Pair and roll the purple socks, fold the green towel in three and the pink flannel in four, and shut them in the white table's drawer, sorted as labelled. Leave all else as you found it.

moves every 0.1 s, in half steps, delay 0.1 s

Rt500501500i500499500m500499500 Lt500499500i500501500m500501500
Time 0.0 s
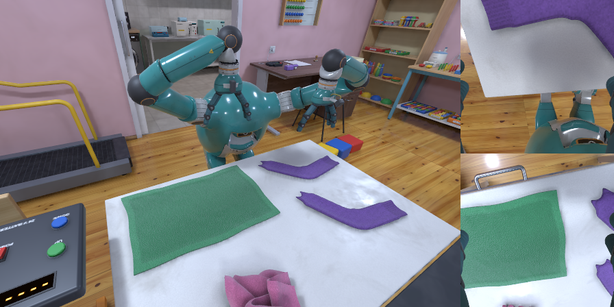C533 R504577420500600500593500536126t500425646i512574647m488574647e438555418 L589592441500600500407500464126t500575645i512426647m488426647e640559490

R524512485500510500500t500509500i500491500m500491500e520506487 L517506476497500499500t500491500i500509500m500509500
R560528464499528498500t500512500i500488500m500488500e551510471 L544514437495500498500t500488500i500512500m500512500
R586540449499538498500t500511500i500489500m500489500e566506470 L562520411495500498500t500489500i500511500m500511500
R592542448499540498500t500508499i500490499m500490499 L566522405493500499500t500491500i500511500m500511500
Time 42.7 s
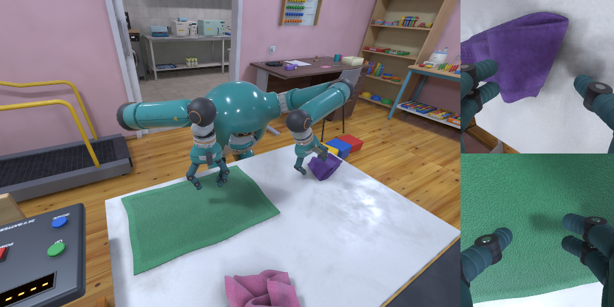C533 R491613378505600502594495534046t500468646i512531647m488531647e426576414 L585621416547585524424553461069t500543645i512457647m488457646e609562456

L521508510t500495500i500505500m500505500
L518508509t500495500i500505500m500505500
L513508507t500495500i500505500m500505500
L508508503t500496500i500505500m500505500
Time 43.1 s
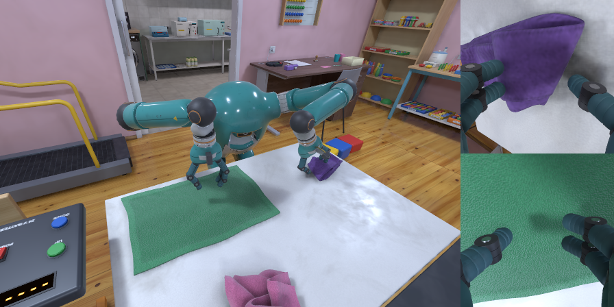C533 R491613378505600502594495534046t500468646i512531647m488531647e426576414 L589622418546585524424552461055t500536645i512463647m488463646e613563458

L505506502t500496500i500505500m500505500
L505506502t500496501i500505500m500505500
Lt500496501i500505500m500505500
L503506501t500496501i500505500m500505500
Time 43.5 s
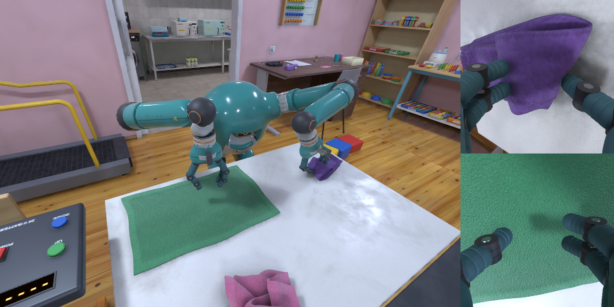C533 R491613378505600502594495534046t500468646i512531647m488531647e426576414 L590623419546585524424552461043t500529645i512468647m488469647e614563458

L504506503t500496500i500505500m500505500
L505506502t500496500i500505500m500505500
L505506502t500496500i500505500m500505500
Lt500496501i500505500m500505500
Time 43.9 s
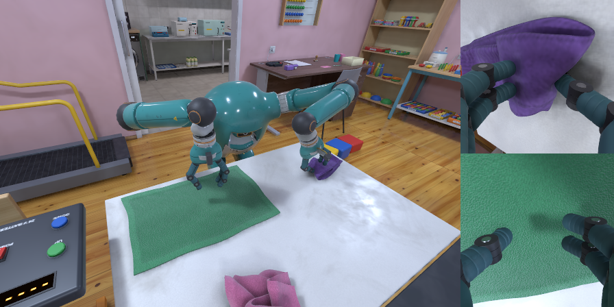C533 R491613378505600502594495534046t500468646i512531647m488531647e426576414 L590624419547585524424552461034t500524645i512473647m488473647e615563459

L503504501t500497501i500505500m500505500
L504504503t500496501i500505500m500505500
Lt500496500i500505500m500505500
L503500501t500495500i500505500m500505500
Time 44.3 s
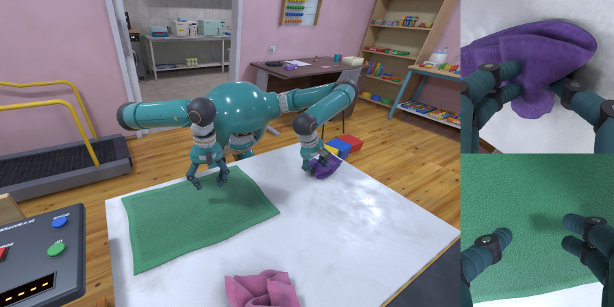C533 R491613378505600502594495534046t500468646i512531647m488531647e426576414 L591625420547585524424552461022t500518645i512479647m488479647e615564459

L505486502495500507500t500495500i500505500m500505500
L510470506489498514500t500495500i500506500m500506500
L516460514482496523500t500495500i500506500m500506500e549478551
L521460518475496531500t500494500i500506500m500506500e569482572
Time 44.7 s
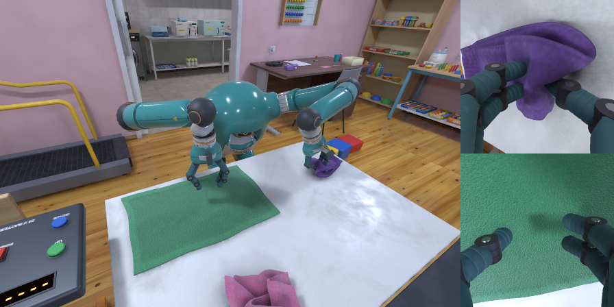C533 R491613378505600502594495534046t500468646i512531647m488531647e426576414 L593621421540590519421544458013t500514646i512484647m488484647e622561465

L527462522469494541500i500506499m500507499e589498593
L533470525467492549500t500493499i500507499m500507499e599526604
L534478527466492552500t500497499i500507499m500507499e595546609
L534484527466490552500i500507499m500507499e582548619
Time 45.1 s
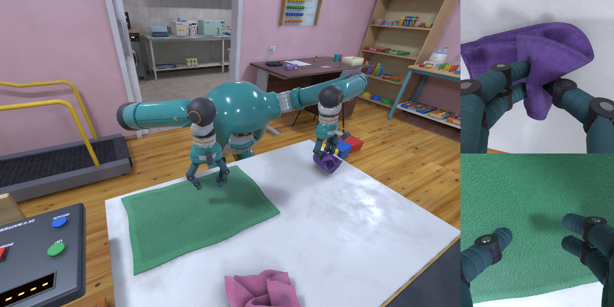C533 R491613378505600502594495534046t500468646i512531647m488531647e426576414 L597614424513599501415512448008t500512647i512487647m488487648e637562481

L533492525469490552500i500508499m500508499
L534500527469492552500i500508499m500508499
L533512525470494551500i500508499m500508499
L530520523473494548500i500504498m500509498
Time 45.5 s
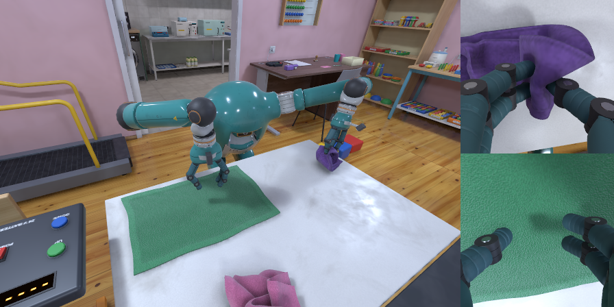C533 R491613378505600502594495534046t500468646i512531647m488531647e426575414 L604612430471592472426460446006t500515648i512491648m488491648e654576516

L523526518479494538500t500490496i500506497m500507497
L515530512487496527500t500485494i500509495m500509495
L509520504494498514500t500482492i500512495m500512494
hold
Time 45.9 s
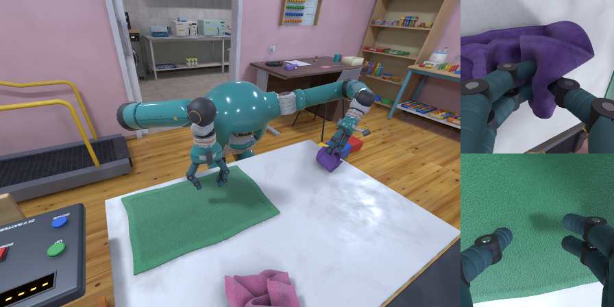C533 R491613378505600502594495534046t500468646i512531647m488531647e426575414 L608617433452578459440437450005t500515648i512492647m488493648e654580529

hold
Lm500511495
hold
hold
L509502509512500485500t500483493
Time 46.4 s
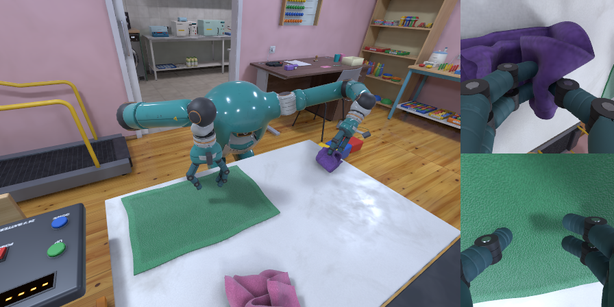C533 R491613378505600502594495534046t500468646i512531647m488531647e426575414 L608618433451577459441436451004t500515647i512493647m488493648e654580530

L521502518526500468500t500491495i500503497m500503497
L526496520532500461500t500506498i500488499m500488499
L526492520532500461500t500516498i500480499m500480499
L519488515530500462500t500519499i500477500m500477499
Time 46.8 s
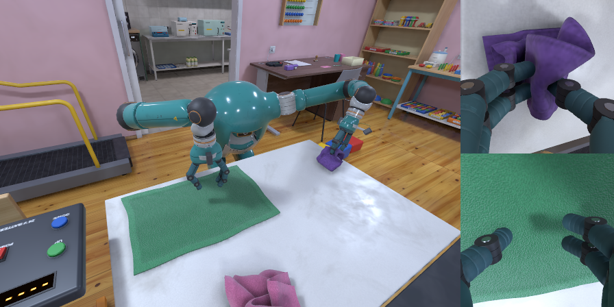C533 R491613378505600502594495534046t500468646i512531647m488531647e426575414 L613618438470592475429461441012t500517646i512487646m488487647e654579523

L511480508529500465500e487472432
L499458503518500477500t500506500i500492500m500492500
L487438500t500501500i500498500
L463444499502500499500
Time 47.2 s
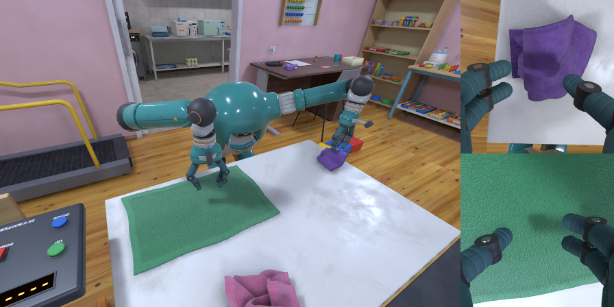C533 R491613378505600502594495534046t500468646i512531647m488531647e426576414 L615611439489599490424486437047t500533645i512468647m488468646e652573511

L435460496
L405474491
L389482490
L380488490
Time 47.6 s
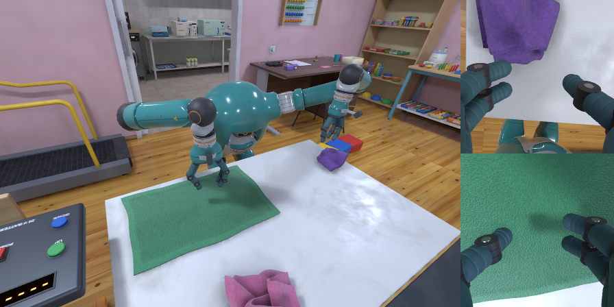C533 R491613378505600502594495534046t500468646i512531647m488531647e426576414 L595602438490599491424486437047t500533645i512469647m488468647e647567498

L380490490
L380492490500502500500
L380496490501506497500e438484411
L380502490503508496500
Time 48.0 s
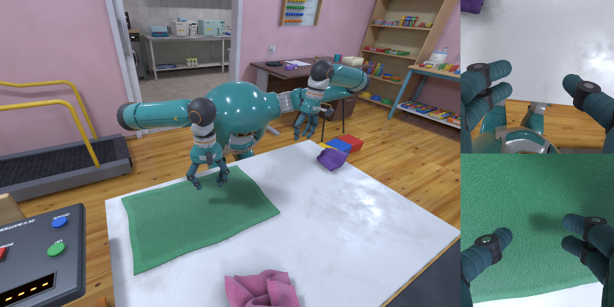C533 R491613378505600502594495534046t500468646i512531647m488531647e426576414 L569600436491599492422488438047t500533645i512469647m488468647e635561479

L379506488503510496500
L379506488502512495500
L379508488502512495500
L379508488503514496500
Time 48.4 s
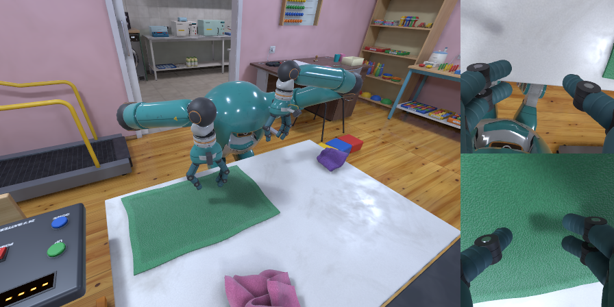C533 R491613378505600502594495534046t500468646i512531647m488531647e426575414 L542602433495600494417493445047t500533645i512469647m488468647e614557462

L378506491503514496500e386504442
L378506491502512495500
L379508488502512495500
L377506489503512496500
